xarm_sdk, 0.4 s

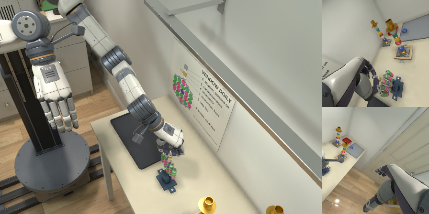R 618 90 494, 0 0 -100, 100 0 0, 96, tips 15 -12 123, 21 106 124, 4 106 125, -13 107 122, -28 104 102. L 701 389 196, 4 5 -100, -69 -72 -6, 3, tips 18 -34 106, 18 -58 108, 7 -45 63, -10 -42 56, -22 -42 51. Camera 1181 33 1095, -57 35 -74, 47 88 6
right.set_servo_cartesian([618.4, 90.4, 494.1, -180.0, 0.0, 90.0])
right.set_gripper_position(850)
right.move_thumb(14.9, -12.0, 123.1)
right.move_index(21.1, 105.6, 124.2)
right.move_middle(3.9, 106.3, 125.3)
right.move_ring(-12.6, 106.7, 121.6)
right.move_little(-28.1, 104.3, 102.2)
left.set_servo_cartesian([701.3, 388.6, 195.6, -176.5, 0.2, -44.1])
left.set_gripper_position(25)
left.move_thumb(17.7, -33.6, 106.3)
left.move_index(18.4, -57.6, 108.0)
left.move_middle(6.7, -45.1, 62.7)
left.move_ring(-10.4, -42.0, 56.3)
left.move_little(-22.1, -41.6, 50.8)

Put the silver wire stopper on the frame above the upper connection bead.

right.set_servo_cartesian([618.3, 90.6, 494.2, -180.0, 0.0, 90.0])
left.set_servo_cartesian([701.1, 388.9, 195.6, -176.5, 0.2, -44.1])
left.set_gripper_position(85)
left.move_thumb(17.7, -29.2, 107.6)
left.move_index(17.4, -61.8, 108.2)
left.move_middle(6.7, -44.6, 63.4)
left.move_ring(-10.1, -41.9, 56.5)
left.move_little(-21.7, -41.5, 50.6)
